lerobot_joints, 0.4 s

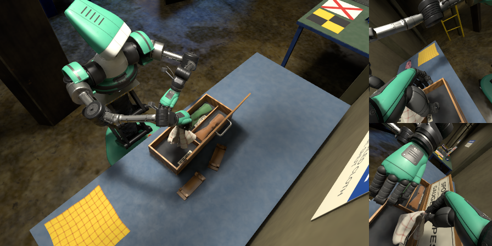R joints 103 11 -70 47 112 -83 -51, 598 22 1112, 1 7 -100, 1 100 7, 0, tips 17 42 125, 22 53 127, 5 44 123, -12 47 121, -28 49 109. L joints 82 37 -50 102 99 -85 -19, 460 40 1086, -3 -5 -100, -15 99 -5, 50, tips 15 -14 124, 21 -79 126, 4 -80 125, -13 -80 121, -27 -82 109. Torso joints 238. Base. Camera 1064 -425 2069, -40 40 -82, 69 73 2
{"right_j1.pos": 103.5, "right_j2.pos": 11.1, "right_j3.pos": -69.8, "right_j4.pos": 46.6, "right_j5.pos": 111.8, "right_j6.pos": -83.5, "right_j7.pos": -51.2, "right_grip.pos": 0, "right_thumb_x.pos": 17.2, "right_thumb_y.pos": 42.5, "right_thumb_z.pos": 124.8, "right_index_x.pos": 21.9, "right_index_y.pos": 53.3, "right_index_z.pos": 126.6, "right_middle_x.pos": 4.7, "right_middle_y.pos": 44.4, "right_middle_z.pos": 123.4, "right_ring_x.pos": -12.1, "right_ring_y.pos": 47.3, "right_ring_z.pos": 121.4, "right_little_x.pos": -27.6, "right_little_y.pos": 49.2, "right_little_z.pos": 109.4, "left_j1.pos": 81.8, "left_j2.pos": 37.2, "left_j3.pos": -50.3, "left_j4.pos": 101.9, "left_j5.pos": 98.7, "left_j6.pos": -84.7, "left_j7.pos": -18.7, "left_grip.pos": 52, "left_thumb_x.pos": 14.6, "left_thumb_y.pos": -14.2, "left_thumb_z.pos": 124.4, "left_index_x.pos": 21.1, "left_index_y.pos": -78.8, "left_index_z.pos": 125.7, "left_middle_x.pos": 3.8, "left_middle_y.pos": -79.8, "left_middle_z.pos": 125.1, "left_ring_x.pos": -12.6, "left_ring_y.pos": -79.6, "left_ring_z.pos": 121.4, "left_little_x.pos": -27.4, "left_little_y.pos": -82.2, "left_little_z.pos": 109.4, "t1.pos": 237.8, "forward.pos": 0.0, "left.pos": 0.0, "turn_left.pos": 0.0}

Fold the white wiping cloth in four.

{"right_j1.pos": 104.4, "right_j2.pos": 16.6, "right_j3.pos": -67.8, "right_j4.pos": 55.2, "right_j5.pos": 114.4, "right_j6.pos": -79.2, "right_j7.pos": -43.7, "right_grip.pos": 0, "right_thumb_x.pos": 21.1, "right_thumb_y.pos": 82.1, "right_thumb_z.pos": 101.1, "right_index_x.pos": 18.3, "right_index_y.pos": 26.8, "right_index_z.pos": 113.7, "right_middle_x.pos": 4.8, "right_middle_y.pos": 37.5, "right_middle_z.pos": 118.4, "right_ring_x.pos": -12.1, "right_ring_y.pos": 47.3, "right_ring_z.pos": 121.4, "right_little_x.pos": -27.0, "right_little_y.pos": 49.4, "right_little_z.pos": 109.3, "left_j1.pos": 76.9, "left_j2.pos": 46.3, "left_j3.pos": -45.2, "left_j4.pos": 106.8, "left_j5.pos": 102.4, "left_j6.pos": -82.2, "left_j7.pos": -20.5, "left_grip.pos": 53, "left_thumb_x.pos": 14.8, "left_thumb_y.pos": -13.5, "left_thumb_z.pos": 124.7, "left_index_x.pos": 21.1, "left_index_y.pos": -79.0, "left_index_z.pos": 125.7, "left_middle_x.pos": 3.7, "left_middle_y.pos": -80.8, "left_middle_z.pos": 125.3, "left_ring_x.pos": -12.5, "left_ring_y.pos": -79.5, "left_ring_z.pos": 121.4, "left_little_x.pos": -27.5, "left_little_y.pos": -82.1, "left_little_z.pos": 109.4, "t1.pos": 238.5, "forward.pos": 0.0, "left.pos": 0.0, "turn_left.pos": 0.0}
